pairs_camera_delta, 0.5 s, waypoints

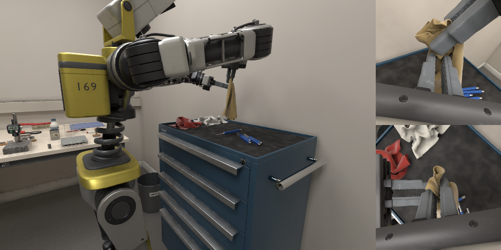R 207 -223 884, -2 72 69, 100 0 3, 7. L 193 -193 887, 96 29 -8, -14 19 -97, 11. Base. Camera 614, 0 -98 -20

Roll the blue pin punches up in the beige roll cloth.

R: position x=-2 y=+1 z=+0 rotation rx=-0.2 ry=-0.3 rz=+0.2 grip=-3 | L: position x=+3 y=-1 z=+0 rotation rx=+0.3 ry=+0.0 rz=-0.3 grip=-1 | base forward=+0 left=+0 turn_left=+0.0
